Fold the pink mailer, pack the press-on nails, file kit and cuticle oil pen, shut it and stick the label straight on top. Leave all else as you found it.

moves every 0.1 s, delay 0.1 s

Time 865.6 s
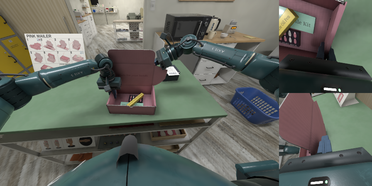C545 R503561359415553502500496600000e601536303 L459600345500600501400500501009e401546296 E495544

R500500499
R500501496
R499501494
R499501493
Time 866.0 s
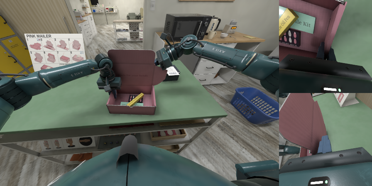C545 R503561358415553502500496600000e601536303 L459600345500600501400500501009e401546296 E495544

R500501493
hold
hold
hold
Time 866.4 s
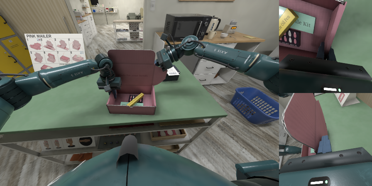C545 R504561356415553502501496600000e603536302 L459600345500600501400500501009e401546296 E495544

R505500511499504500540
R512500522497508500540
R523501530496514500540
R532503531494520500540
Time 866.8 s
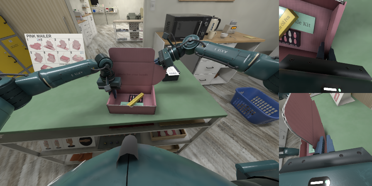C545 R511562366417554513516501599023e603536302 L459600345500600500400500500009e401546296 E495544

R538505529493525499540e515488486
R541507526493527498533e515488486
R538508521493525499500e515490484
R532509515493522501500e512493487
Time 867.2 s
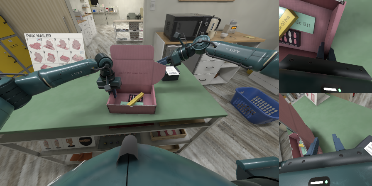C545 R525564376426557534548510587054e609531296 L459600345500600500400500500009e401546296 E495544

R523506509495517502500
R513503503497511502500
R506501500499506501500
R501500500500502500500
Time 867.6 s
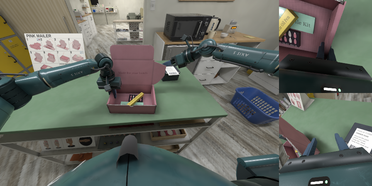C545 R532566378432558545564516575060e613530292 L459600345500600500400500500009e401546296 E495544

hold
hold
R498492487504499496500
R495485472508498494500
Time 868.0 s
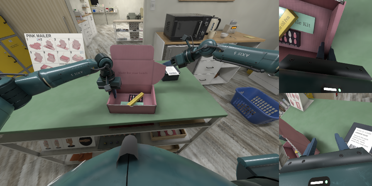C545 R532565376433558546563513576060e613529291 L459600345500600500400500500009e401546296 E495544

R492485462510498494500
R490493459510499496500
R488497465509498499500
R487499473507495500500
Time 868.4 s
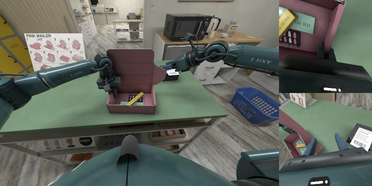C545 R528561360435555553562497578060e620526282 L459600345500600501400500501009e401546296 E495544

R488501482503491500500
R488502488501487500500
R485502493500481499500
R481502497500475499500
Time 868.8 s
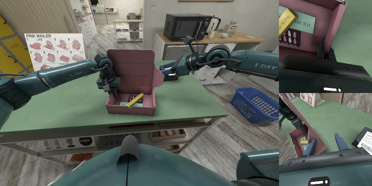C545 R522561354425554539542493590059e620528282 L459600344500600501400500503009e401546296 E495544

R477502502498472500500
R474501505497471501500
R472500506497476502500
R474499507498484502500
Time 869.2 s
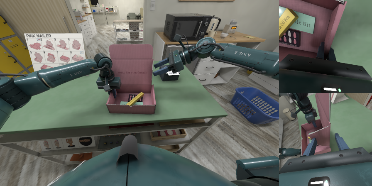C545 R513561356416553509509497600061e610533296 L459600345501600500400501499009e401546296 E495544

R479499505499492501500
R482499504
R485500503501500500500
R488500503502500500500
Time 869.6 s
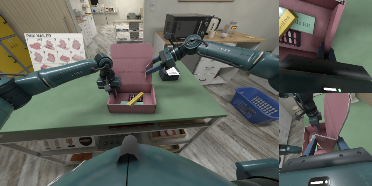C545 R505561358415553502501498600061e603534302 L459600345500600500400500499009e401546296 E495544

R493500502
hold
hold
R500500500500501500490
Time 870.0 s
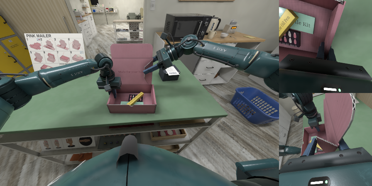C545 R504561358415553503501497600060e601534303 L459600345500600500400500499009e401546296 E495544

R500500500500501500490
R500500500500500500460
R500500501500500500490
R500500501501500500490
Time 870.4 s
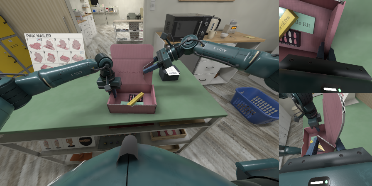C545 R504561358415553503501497600042e602534303 L459600345500600500400500499009e401546296 E495544

R499500500501500500490
R500500500500500500490
R500501500500500499490
R500500500500500499490
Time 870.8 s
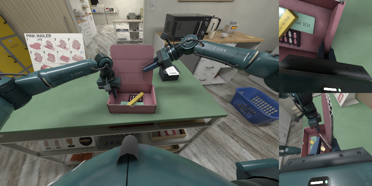C545 R503561358415553503501497600023e601534303 L459600345500600501400500500009e401546296 E495544

R500500500500500500490
R500500500500501500490
R500500500500501500493
R500500501500500500494
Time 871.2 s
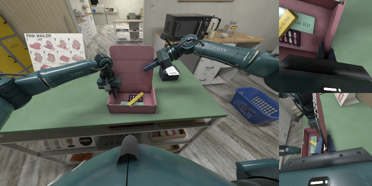C545 R503561358415553501500498600010e601534303 L459600345500600500400500500009e401546296 E495544

R501500503501501501495
R500500502502502501495
R500500500501503500495
R500500499501503500500
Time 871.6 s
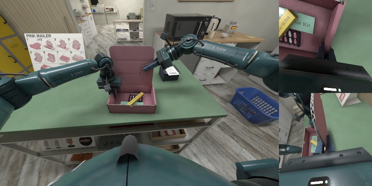C545 R503561357415553501499498600009e601534303 L459600345500600501400500500009e401546296 E495544

R500500497
R500500496
R500500497
hold
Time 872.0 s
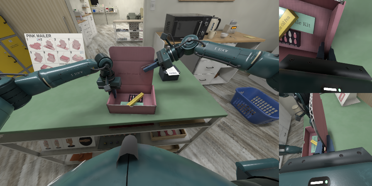C545 R504561356416553502500496600009e603534302 L459600345500600501400500501009e401546296 E495544

hold
L500500500499499500540
L500500500499499500540
L500500500500499500540
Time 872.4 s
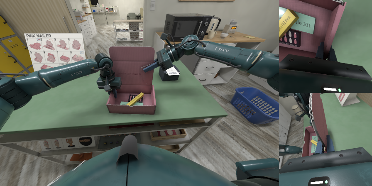C545 R503561356416553503501497600009e603534302 L459600345500600500400500501022e402546296 E495544

L500500500500499500539
hold
hold
hold
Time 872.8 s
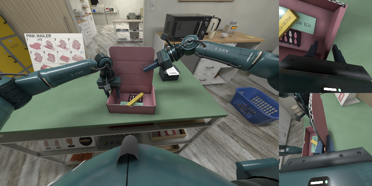C545 R503561356416553503501497600009e603534302 L459600345500600500400500500058e402546296 E495544

hold
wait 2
L500497499501500500500
L499480492507501499500
L497461485514502497500
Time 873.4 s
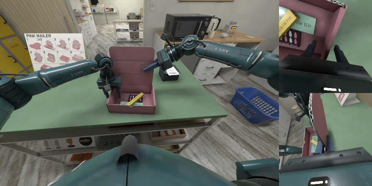C545 R503561356415553503501497600009e603534302 L459598344500600502400500500061e399545295 E495544

L494455484511498491500
L491460488503492486500
L489474494495482486500
L488487498489474488500
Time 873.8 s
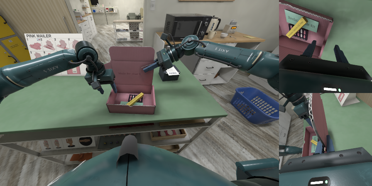C545 R504561356415553503501497600009e603534302 L456580338514598514401515492061e388540287 E495544

L488494499485470490500
L488494499484470491500
L488494500485470491500
L489494500486470491500e492499492
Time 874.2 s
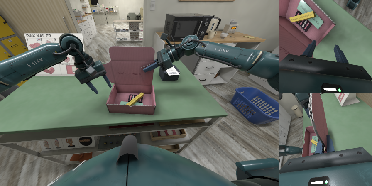C545 R503561356415553503501497600009e603534302 L451577338526597502419523447061e385541284 E495544

L489494500486469491500e491498491
L489493501486470491500
L489493501486470490500
L489494502486470490500
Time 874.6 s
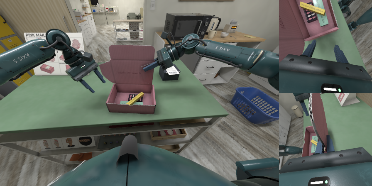C545 R503560356415553503501497600009e603533302 L445573338542591497461515409061e381540279 E495544

L488493504486470490500
L488492507488470489500
L487490520494471485500
L484488535502472482500
